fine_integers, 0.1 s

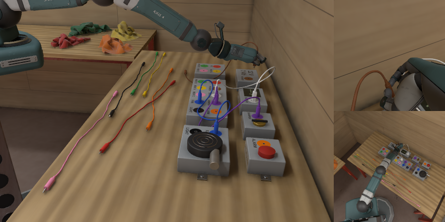R 788 -477 125, 84 7 -53, 13 -99 7, 1, tips 18 36 106, 18 58 107, 6 45 63. Base. Camera -119 -1151 481, 53 71 -46, 81 -59 0
78821,-47684,12454,27404,2317,15179,98,1775,3564,10588,1844,5786,10708,631,4538,6276,0,0,0

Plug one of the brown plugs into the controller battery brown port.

79259,-47808,10205,27333,1989,15627,0,1869,4289,10245,1955,5143,10358,634,4493,6312,11,0,-2
